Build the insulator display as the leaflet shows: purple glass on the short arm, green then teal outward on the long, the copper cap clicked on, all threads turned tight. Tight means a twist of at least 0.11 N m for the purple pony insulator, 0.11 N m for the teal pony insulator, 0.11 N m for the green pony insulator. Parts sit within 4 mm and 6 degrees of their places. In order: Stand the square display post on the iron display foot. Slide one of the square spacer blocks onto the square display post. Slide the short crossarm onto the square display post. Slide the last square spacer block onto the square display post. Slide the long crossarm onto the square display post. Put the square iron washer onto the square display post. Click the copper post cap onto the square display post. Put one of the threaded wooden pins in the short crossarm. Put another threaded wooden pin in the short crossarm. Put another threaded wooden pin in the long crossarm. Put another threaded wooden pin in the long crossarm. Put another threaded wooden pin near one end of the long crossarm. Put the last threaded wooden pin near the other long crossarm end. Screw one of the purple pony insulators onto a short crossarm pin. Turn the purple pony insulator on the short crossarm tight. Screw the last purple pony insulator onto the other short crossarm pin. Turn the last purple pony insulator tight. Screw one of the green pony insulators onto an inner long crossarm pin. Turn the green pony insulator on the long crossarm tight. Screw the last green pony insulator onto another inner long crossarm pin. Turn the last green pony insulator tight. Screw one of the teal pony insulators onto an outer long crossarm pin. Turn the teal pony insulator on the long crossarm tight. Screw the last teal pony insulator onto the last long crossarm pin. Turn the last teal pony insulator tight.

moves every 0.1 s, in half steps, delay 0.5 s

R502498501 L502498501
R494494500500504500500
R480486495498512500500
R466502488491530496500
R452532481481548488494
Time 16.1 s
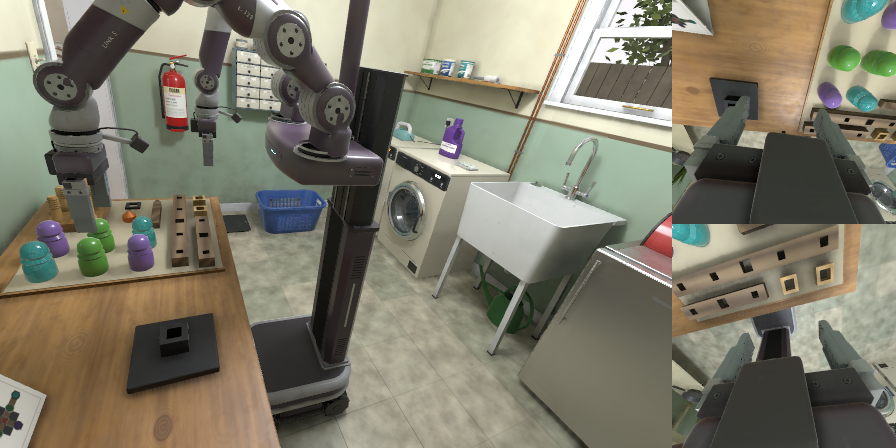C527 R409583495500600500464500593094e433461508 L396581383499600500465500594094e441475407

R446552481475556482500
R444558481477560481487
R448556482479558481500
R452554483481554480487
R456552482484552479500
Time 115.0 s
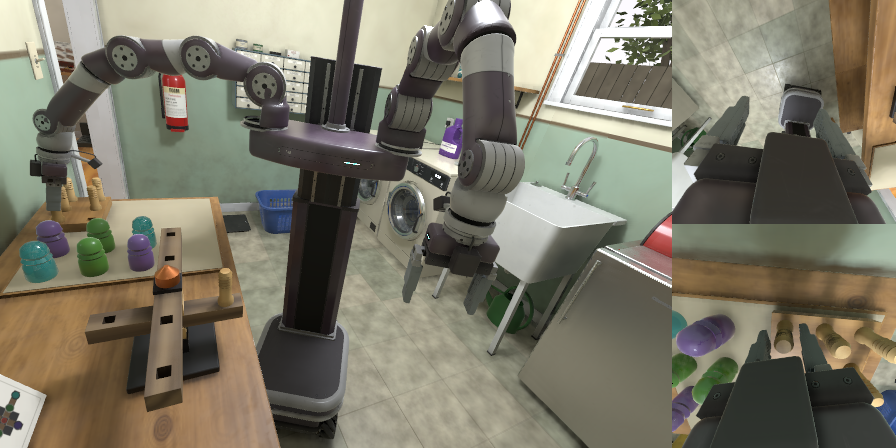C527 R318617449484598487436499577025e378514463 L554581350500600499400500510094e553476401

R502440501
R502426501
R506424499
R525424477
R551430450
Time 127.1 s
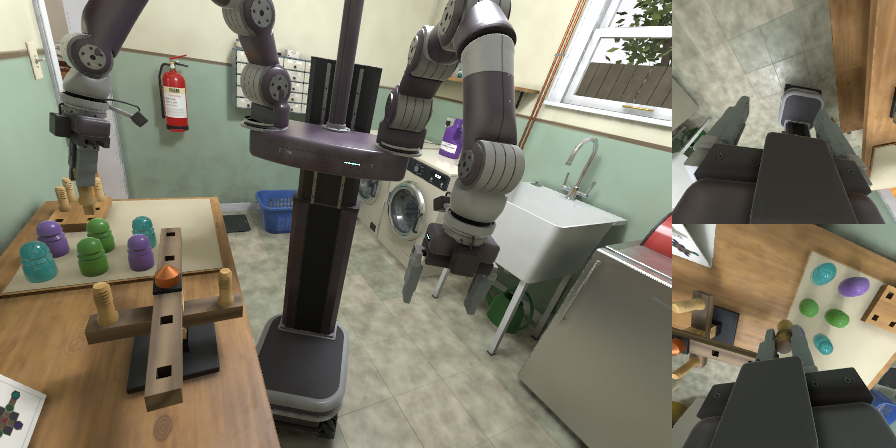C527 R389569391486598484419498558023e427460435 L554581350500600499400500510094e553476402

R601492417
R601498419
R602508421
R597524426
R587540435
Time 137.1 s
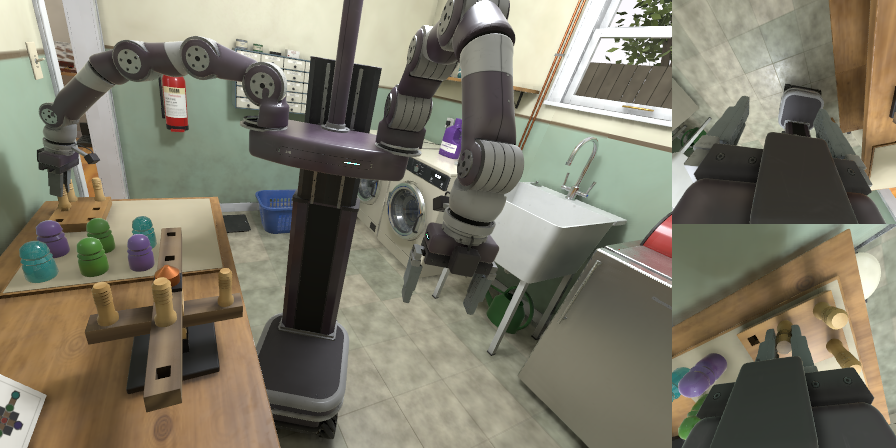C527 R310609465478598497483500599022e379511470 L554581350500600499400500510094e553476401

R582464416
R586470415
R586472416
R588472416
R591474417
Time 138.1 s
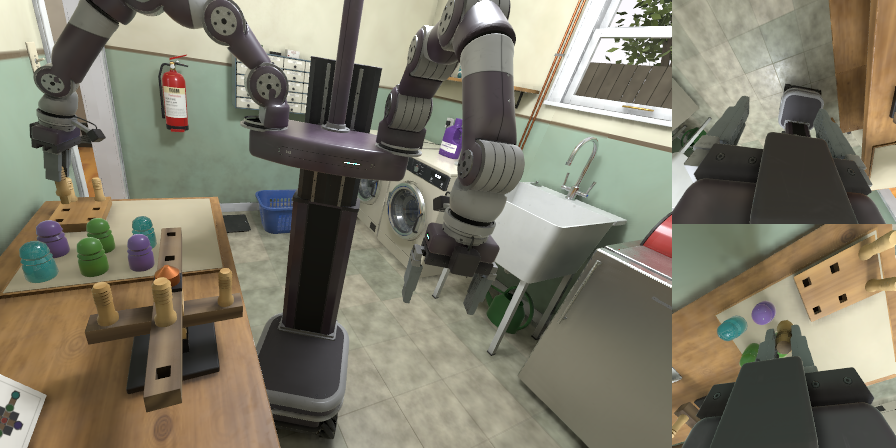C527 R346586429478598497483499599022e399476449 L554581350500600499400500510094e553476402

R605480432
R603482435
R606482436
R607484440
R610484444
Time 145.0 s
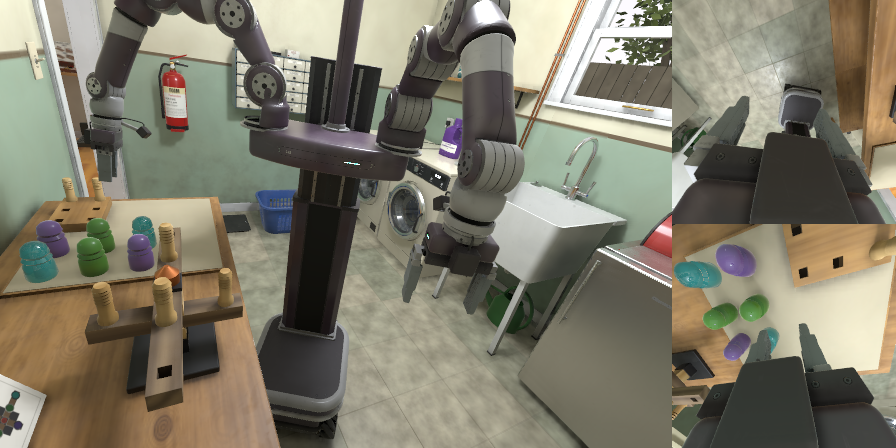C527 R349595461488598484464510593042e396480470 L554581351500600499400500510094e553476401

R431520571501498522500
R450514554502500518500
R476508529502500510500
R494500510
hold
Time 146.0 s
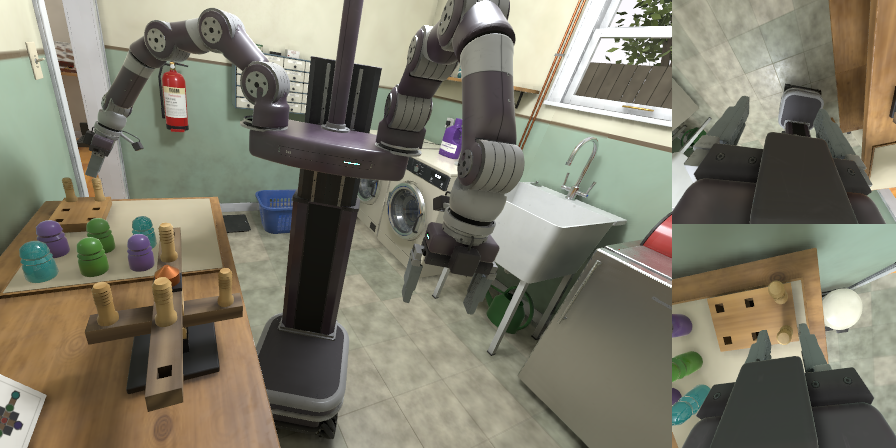C527 R320606489464592483458500591042e388503489 L554581350500600499400500510094e553476401

R506548499
R504550501
R502536501
R502514501
hold
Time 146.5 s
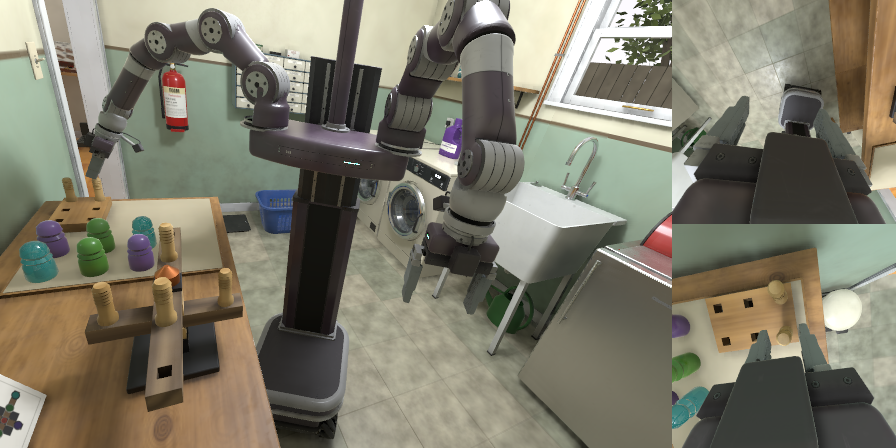C527 R320609489463592484457499590042e388506489 L554581351500600499400500510094e553476401

hold
hold
hold
hold
hold
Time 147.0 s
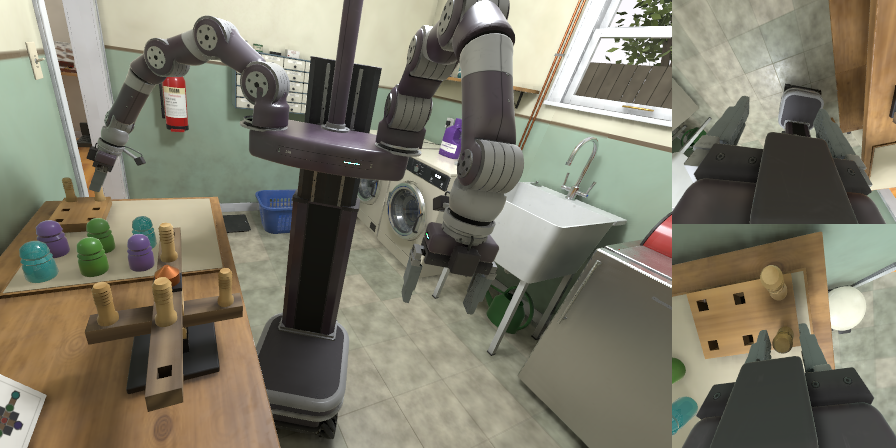C527 R320617489463592484457499590042e387513489 L554581351500600499400500510094e553476401

R504498501
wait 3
R502498500500500500460
R502498500500500500460
R502498501500500500466
hold
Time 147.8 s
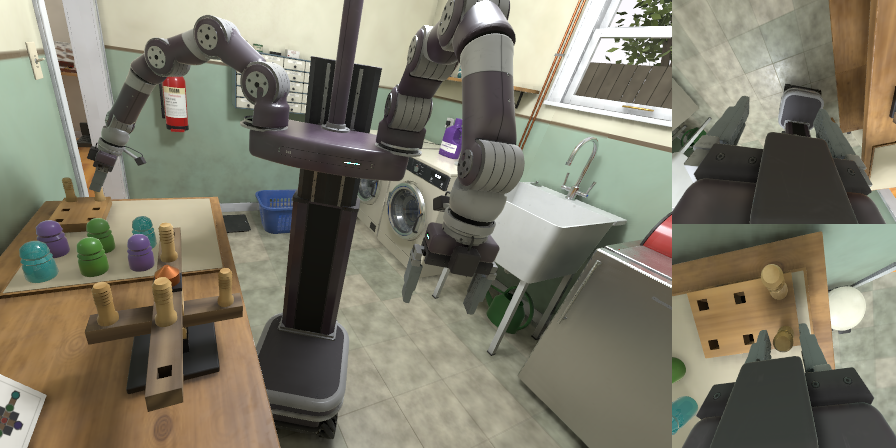C527 R321617488463592484457499590042e387513489 L554581351500600499400500510094e553476401

R502482501
R502454501
R502432501
R502424501
R510424481500496500500
R520426448501488498500
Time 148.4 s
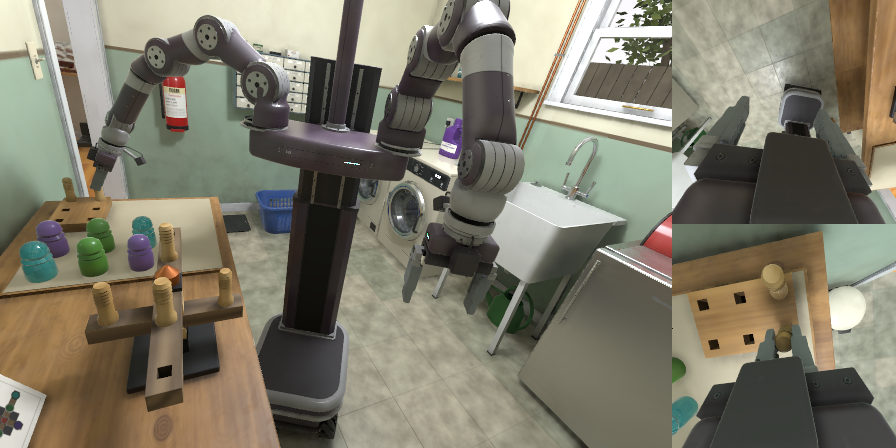C527 R321617488463592484457499591023e387511488 L554581351500600499400500510094e553476401

R531436418505480495500
R540448397505476495500
R548460387503476495500
R550466386503476495500
R552468386503474495500
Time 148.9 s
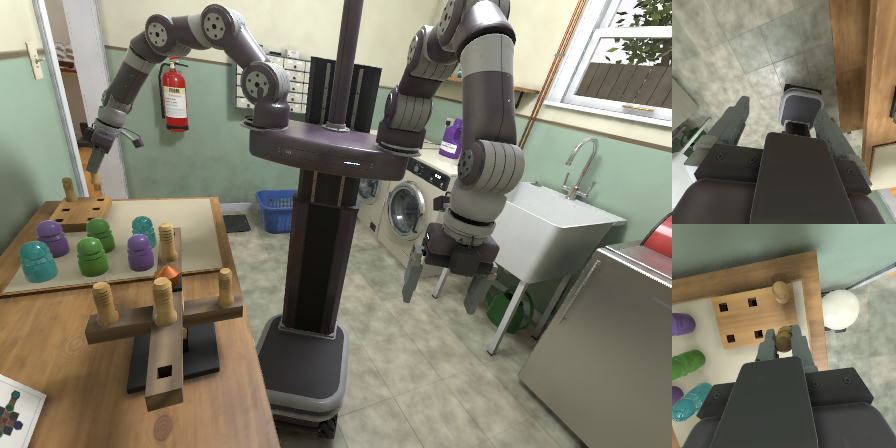C527 R323597483464592483454498589023e391494485 L554581351500600499400500510094e553476401

R556470387502474493500
R559472388500474494500
R561474390501474496500
R563474389501474496500
R565474389501472496500
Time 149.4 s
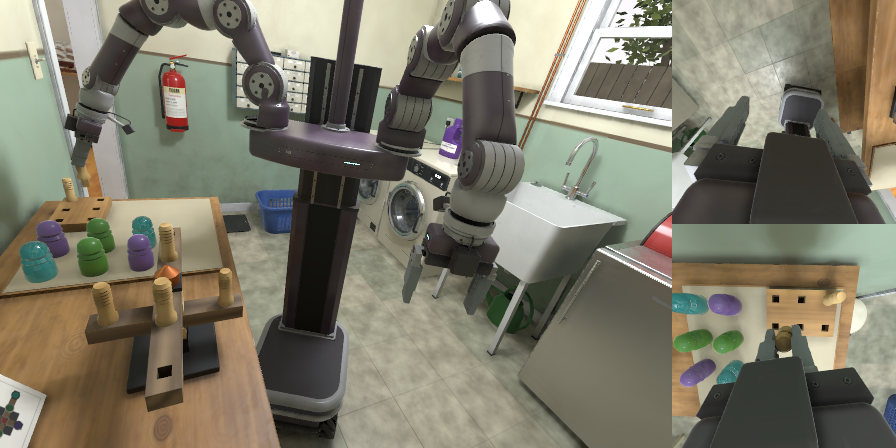C527 R335586453471594481435496576023e398480469 L554581350500600499400500510094e553476401

R568476392499472496500
R572476393499474496500
R575480397499474496500
R577480396500474498500
R579480398498474499500
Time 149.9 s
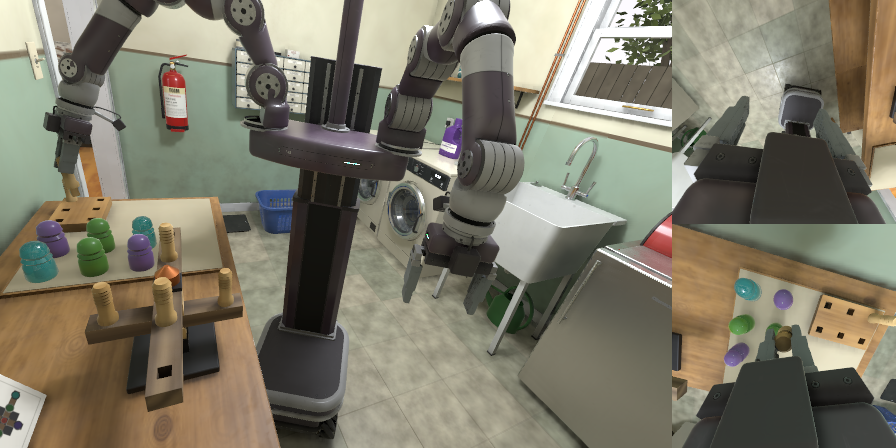C527 R352579423480595477419497558023e406473454 L554581350500600499400500510094e553476402

R582480399497472497500
R583482403497472497500
R585482404497474497500
R588484406497474497500
R590486407495474497500
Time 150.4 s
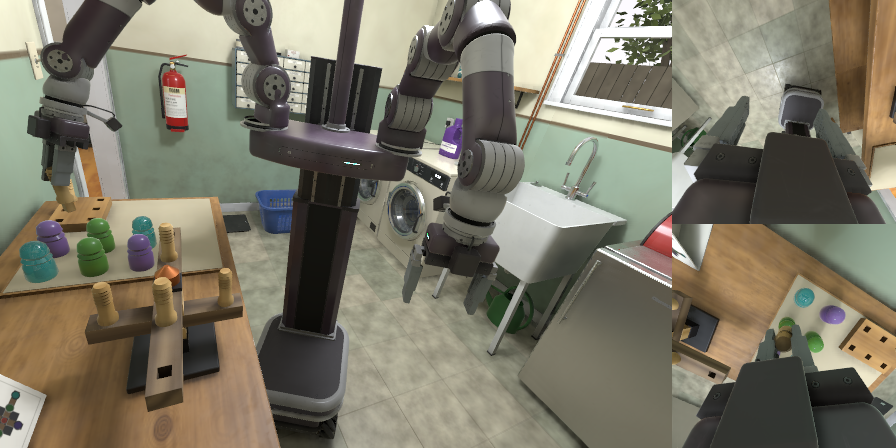C527 R372574394487596474407498537023e416469441 L554581350500600499400500510094e553476402

R593486409495474497500
R595488412496474499500
R598490414494474500500
R598490416493474498500
R599492419493474498500
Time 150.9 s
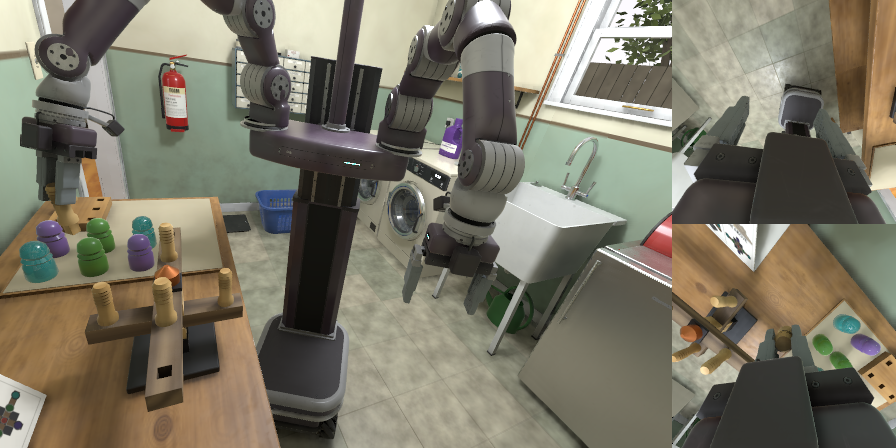C527 R393571370495596471401500515023e427469429 L554581350500600499400500510094e553476402

R604494420494474500500
R605498424494474500500
R607500424491474498500
R606506428491474498500
R605514432492476500500
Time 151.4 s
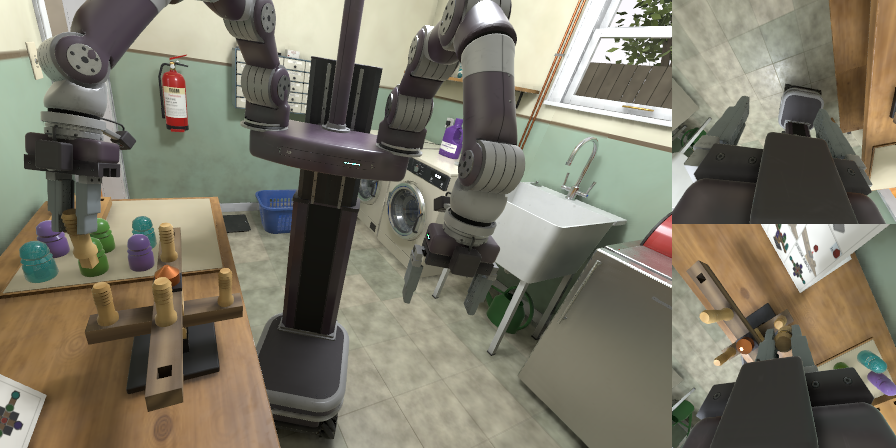C527 R419568346504594467400501491023e437474418 L555581350500600499400500510094e553476402

R589524445492480500500
R563534464492484500500
R536530481494488500500
R515512494
R502500501
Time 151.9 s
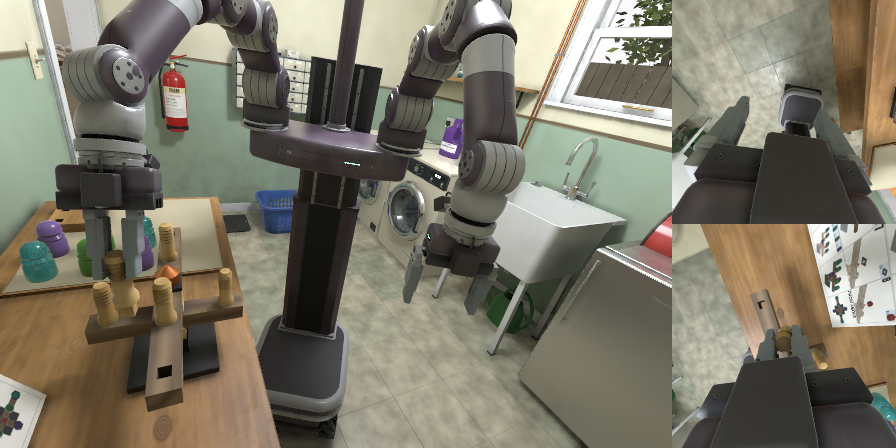C527 R447570326512593465405500467023e450485406 L555581350500600499400500510094e553476402

hold
hold
hold
hold
R499498502
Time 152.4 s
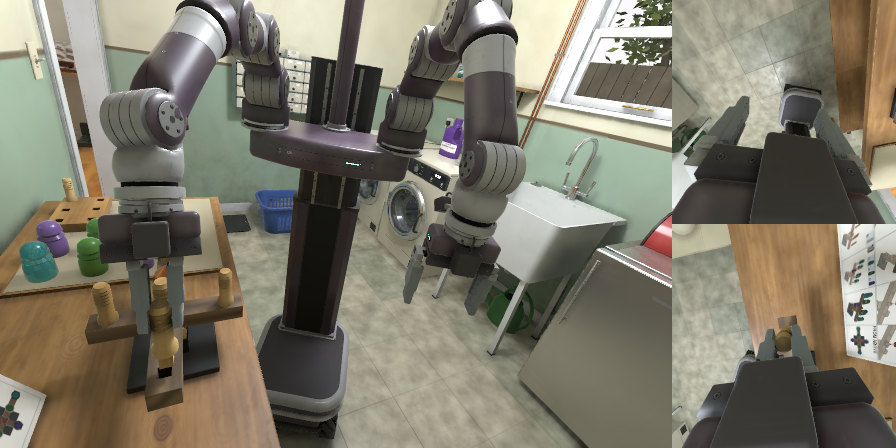C527 R460576318516591462409498458023e453492402 L555581350500600499400500510094e553476402

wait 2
R494506500501500498500
R491514496503500497500
R493520498
R496520501
R499510502
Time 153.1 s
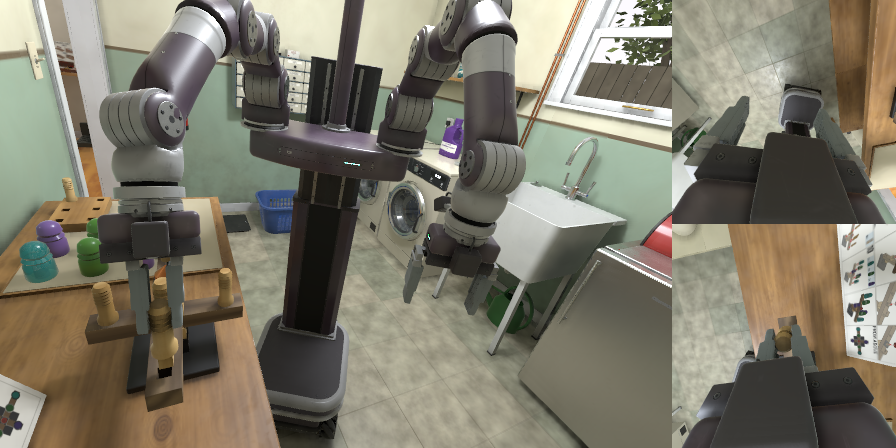C527 R459576318516591462409498458023e453492402 L555581350500600499400500510094e553476402

hold
hold
hold
R500514502
R499526502
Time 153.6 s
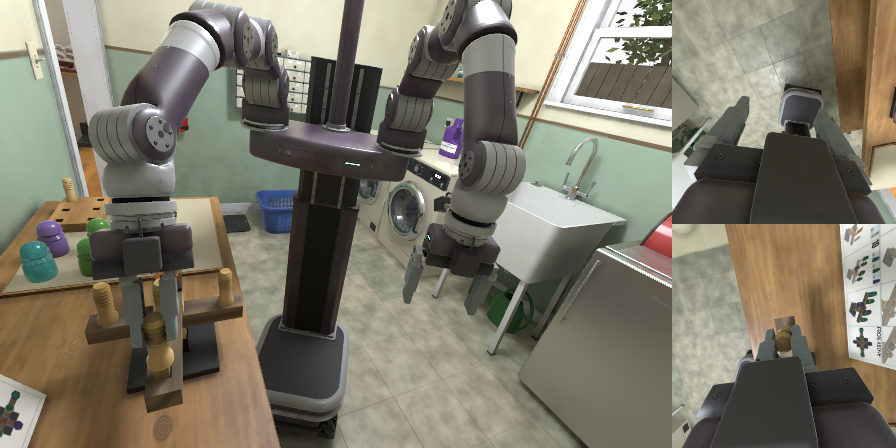C527 R458581317517592464409500458023e452497401 L555581350500600499400500510094e553476402

R499522502
R499514504
R501506504
hold
hold
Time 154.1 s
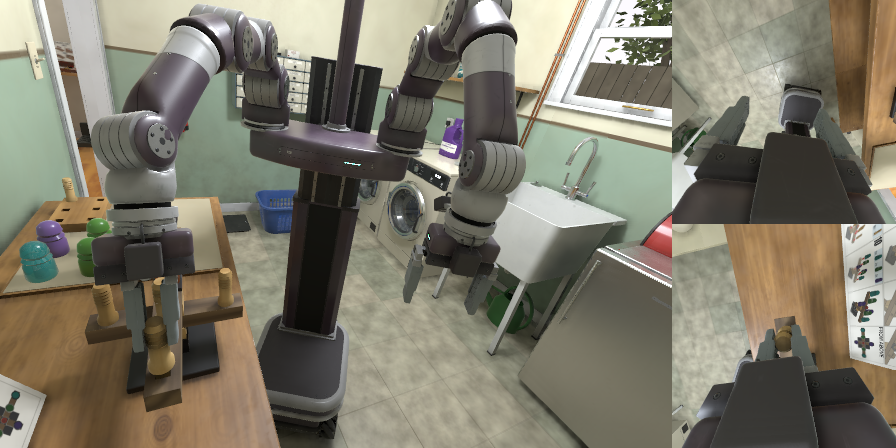C527 R458585317517592464409500457023e452499400 L555581350500600499400500510094e553476402

hold
R499498502500502500517
hold
hold
hold
hold
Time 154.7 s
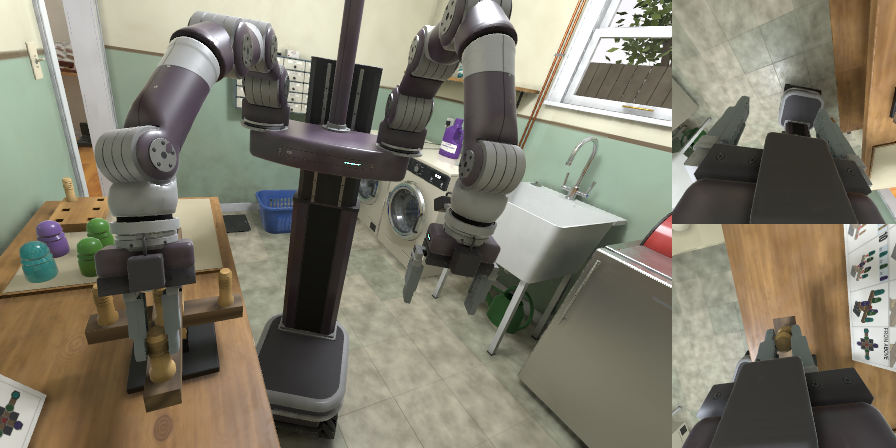C527 R458586317517592464409500458023e452500400 L555581350500600499400500510094e553476402

hold
hold
hold
R500482502
R500452502500498500500
R499430504
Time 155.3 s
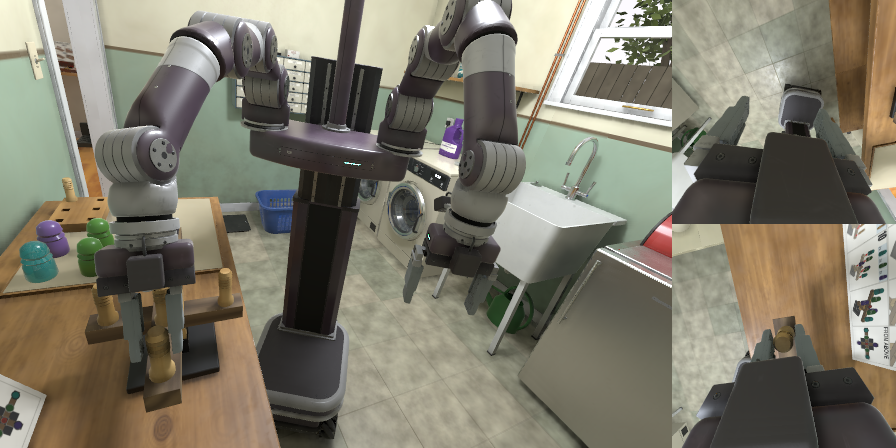C527 R458586317516592464409500458040e452500400 L555581350500600499400500510094e553476402

R499422504
R478440526504508499500
R442470564510524498500
R418496591514534497500
R409510599516538496500
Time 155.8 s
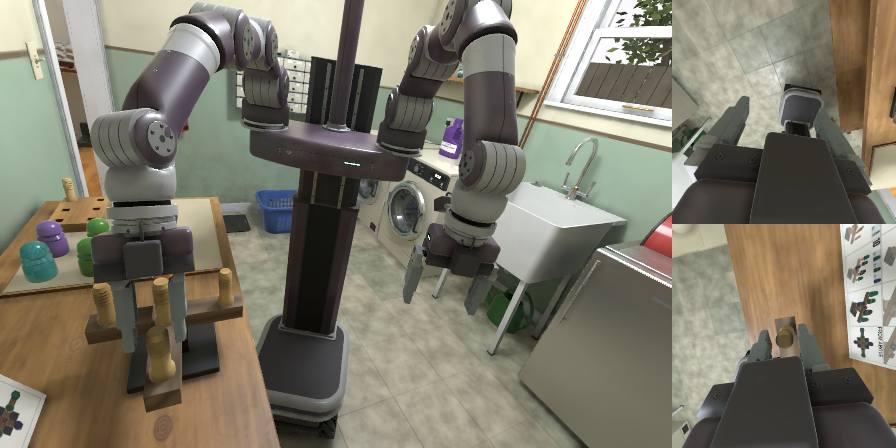C527 R458575317517592463409500458040e452494401 L555581350500600499400500510094e553476402

R409516599516538496500
R409520599514538499500
R409520599514540499500
R410520601512540499500
R410522601513540501500
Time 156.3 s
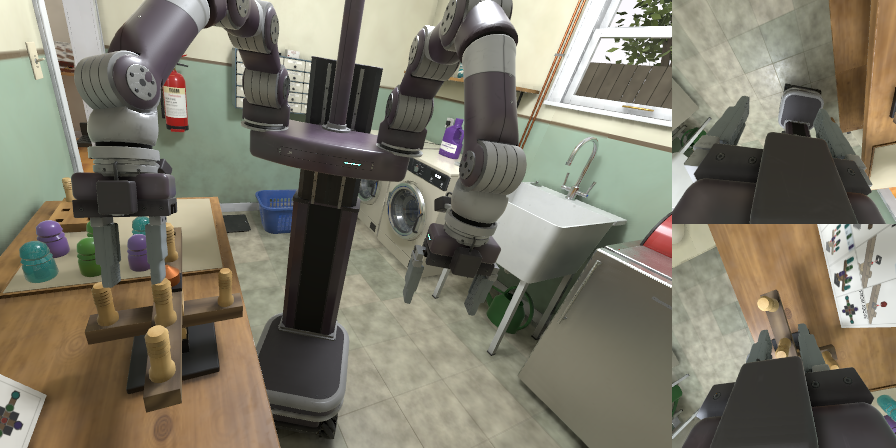C527 R439571337510594469402505483040e446479411 L555581351500600499400500510094e553476402

R410522601513540501500
R409522599511540501500
R409522599511540503500
R412522600512540505500
R410524601510540506500
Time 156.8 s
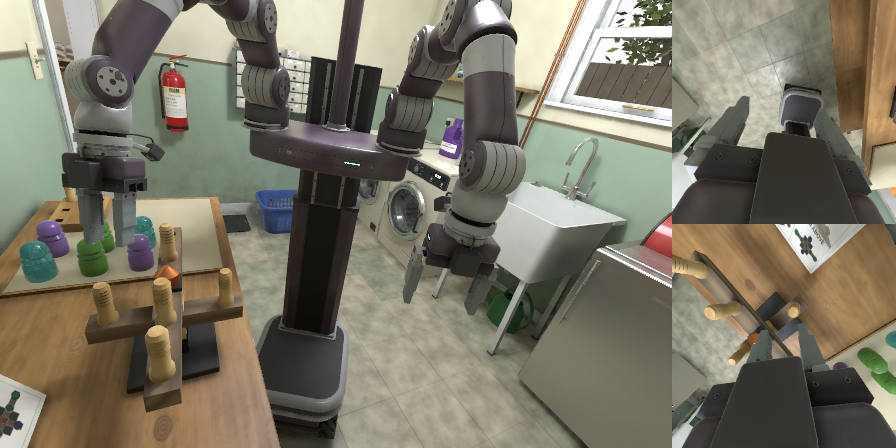C527 R415577363502597477403507521040e435472422 L555581350500600499400500510094e553476402

R410522601508540506500
R410522601505540505500
R410524601505542503500
R412522600503540503500
R410522603504540507500
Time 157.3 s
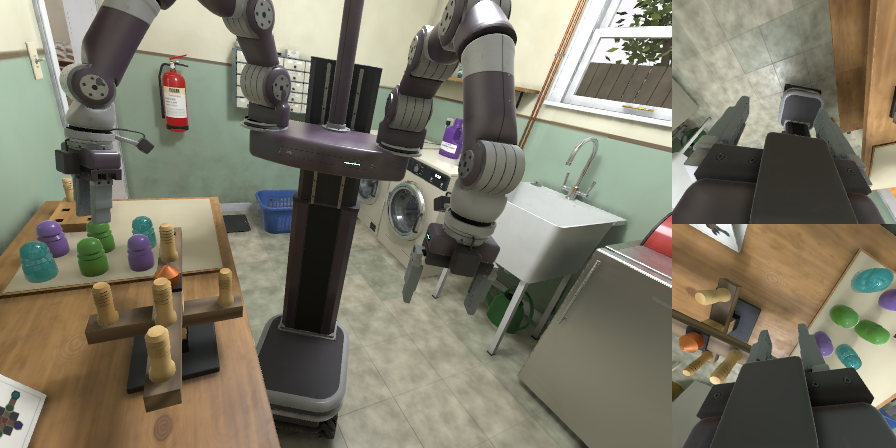C527 R389583390492599486417502556040e423471431 L554581350500600499400500510094e553476402

R410522603507542511500
R412522600507542511500
R412522600505540511500
R412522600503540512503
R412522600501540512500
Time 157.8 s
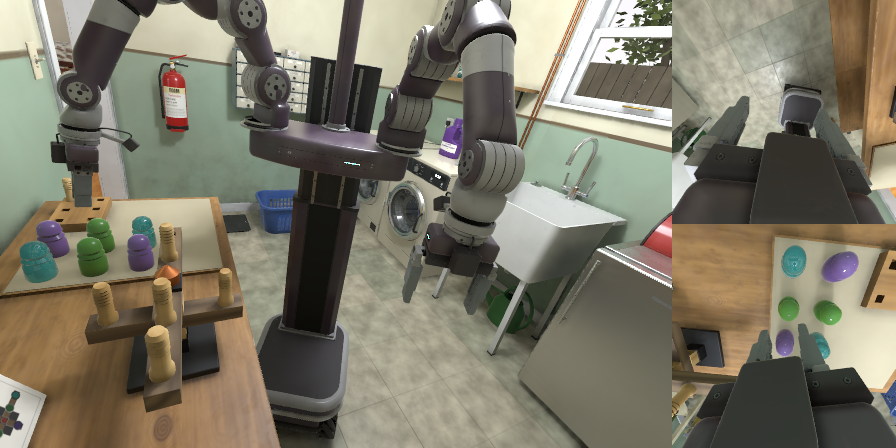C527 R365590416485599493444498583040e409475441 L554581350500600499400500510094e553476402

R412520600501540512500
R412520600500540515500
R412520600500540515500
R414520600500538515500
R415520598498538515500
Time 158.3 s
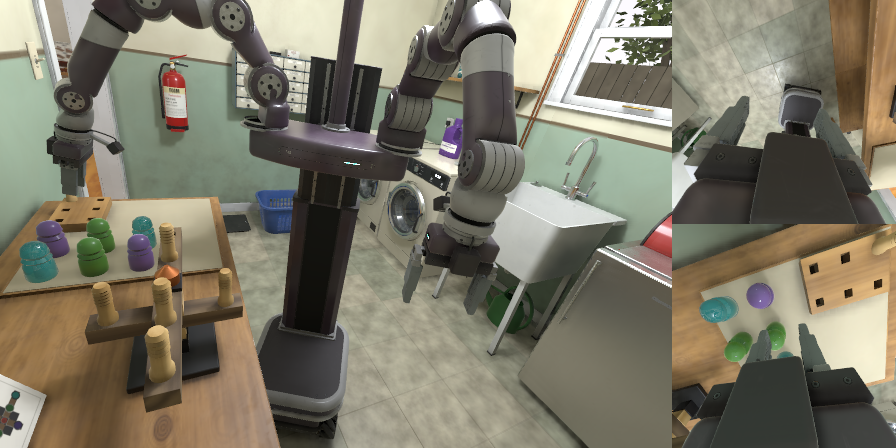C527 R342596440476597501476493597043e396485453 L554581350500600499400500510094e553476402

R417520595496538516500
R425518587498532515500
R441514570499526513500
R464508544499516511500
R484502520500508506500
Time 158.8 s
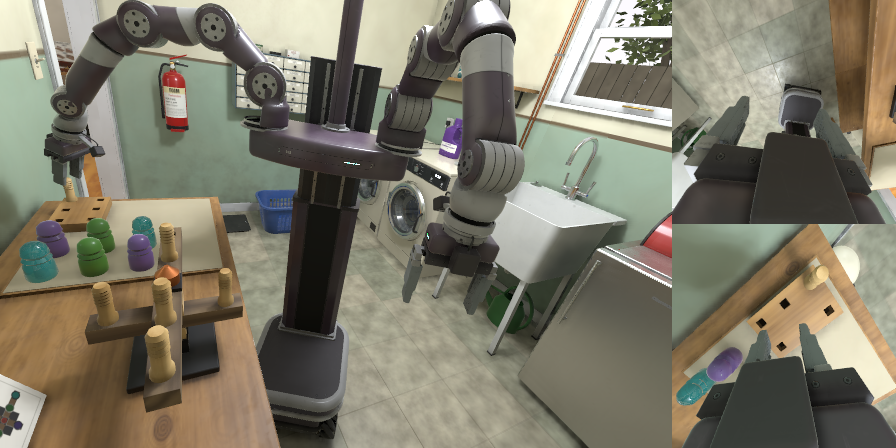C527 R315603469467594510517495598043e385500466 L554581350500600499400500510094e553476402

R498496507
R502496501500500502500
R502498501
hold
hold
